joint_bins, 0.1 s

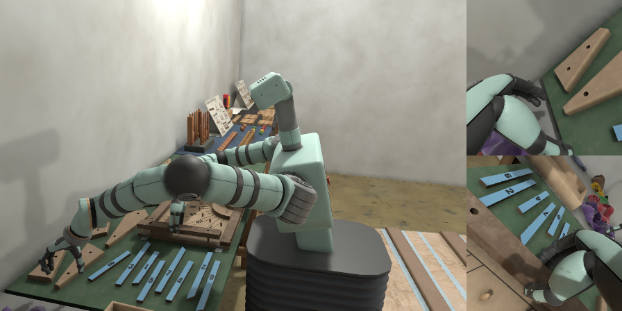R joints 78 30 -56 103 98 -80 15, 444 84 44, -1 0 -100, 1 100 0, 28, tips 13 18 104, 18 58 105, 4 59 105. L joints -54 146 42 80 105 -31 55, 641 389 68, 0 0 -100, -99 -17 0, 68, tips 13 1 104, 18 -79 106, 3 -79 105. Torso joints 144. Base. Camera 89 1004 638, 18 -93 -32, -98 -20 4

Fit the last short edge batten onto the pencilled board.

128 128 127 129 126 128 130 42 128 128 128 128 128 128 128 128 128 128 128 128 128 128 128 128 214 128 128 128 128 128 128 128 128 128 128 128 128 128
